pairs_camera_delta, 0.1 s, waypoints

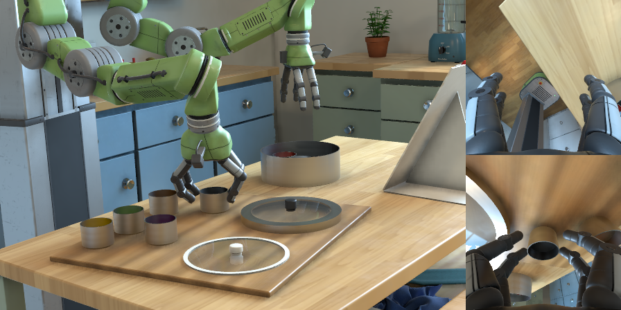R -39 75 1489, 9 86 51, -99 1 16, 60, tips 18 -38 139, 18 38 139, -18 35 147, -18 -36 147. L 175 -142 2037, 4 97 22, 27 20 -94, 126, tips 18 74 147, 18 -74 147, -18 -74 147, -18 74 147. Base. Camera 446, -5 -97 -22

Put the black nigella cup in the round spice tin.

R: position x=+0 y=-4 z=-1 rotation rx=+0.1 ry=-0.6 rz=-0.3 grip=+1 thumb thumb_x=+0 thumb_y=+0 thumb_z=+1 index index_x=+0 index_y=+0 index_z=+0 middle middle_x=+0 middle_y=-12 middle_z=-1 ring ring_x=+0 ring_y=+11 ring_z=+0 | L: position x=+0 y=+0 z=+0 | base forward=+0 left=+0 turn_left=+0.0
